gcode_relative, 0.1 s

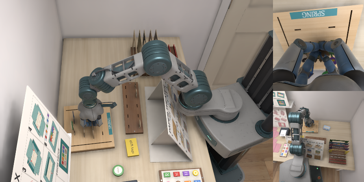R 621 -184 870, -2 -2 -100, 90 44 -3, 2, tips 0 -8 155, 11 0 157, 0 12 156, -8 0 155. Base. Camera 776 471 2017, -29 -52 -80, -91 40 7

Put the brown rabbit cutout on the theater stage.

G91 G1 X-0.2 Y-0.4 Z-1.8 A0.0 B0.0 C0.0 S0.4
M100 (thumb) 0.5 1.4 -1.0
M100 (index) -2.5 0.0 -2.0
M100 (middle) 0.0 -2.2 -1.5
M100 (ring) 0.6 1.0 0.1
